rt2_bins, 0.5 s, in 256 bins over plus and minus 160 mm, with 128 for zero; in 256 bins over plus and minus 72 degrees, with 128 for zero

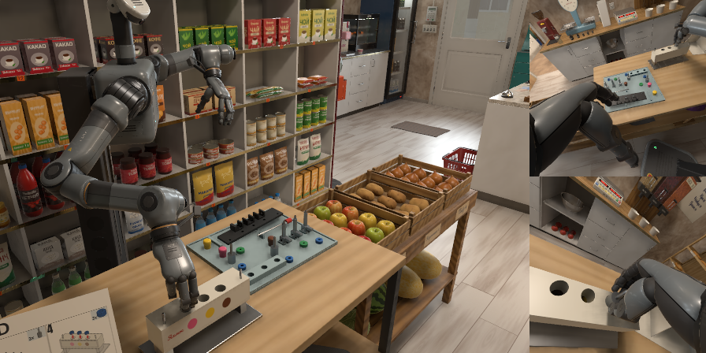R 213 -740 998, 0 -1 -100, 29 -96 1, 21, tips 16 29 123, 25 66 125, 6 66 125, -14 43 57. L 320 -35 1220, -37 -11 -92, -69 69 19, 96, tips 17 13 122, 29 -106 123, 6 -107 125, -18 -107 121. Base. Camera 259 -1512 1616, 16 90 -40, 99 -17 0

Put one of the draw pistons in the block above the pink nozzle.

0 132 112 167 128 128 128 161 129 122 128 129 133 127 128 133 128 128 126 134 128 128 128 128 128 128 0 128 128 128 128 128 128 128 128 128 128 128 128 128 128 128
